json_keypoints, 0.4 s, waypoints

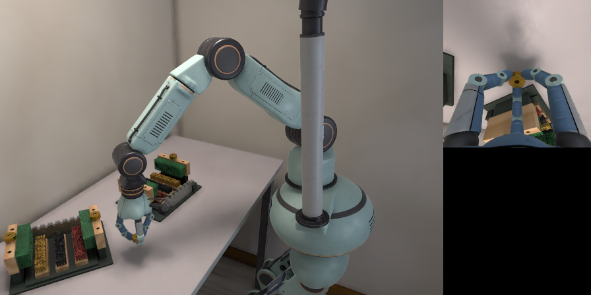R 346 406 68, 1 0 -100, 16 99 0, 21, tips 0 -18 145, 15 9 145, -18 10 146. Base. Camera -184 966 714, 39 -81 -44, -90 -44 2
{"arm": {"points": [344.9, 406.2, 188.1, 342.9, 385.6, 68.1, 349.5, 426.5, 68.1], "thumb": [0.0, -17.5, 145.0], "index": [15.5, 8.8, 145.4], "middle": [-18.0, 10.3, 145.9]}, "base": [0.0, 0.0, 0.000]}

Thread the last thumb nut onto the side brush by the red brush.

{"arm": {"points": [389.7, 355.6, 230.4, 398.7, 336.5, 110.6, 383.3, 373.3, 110.2], "thumb": [0.0, 10.3, 127.1], "index": [-19.4, -10.3, 116.5], "middle": [19.1, -11.6, 114.9]}, "base": [-0.1, 0.1, 0.000]}
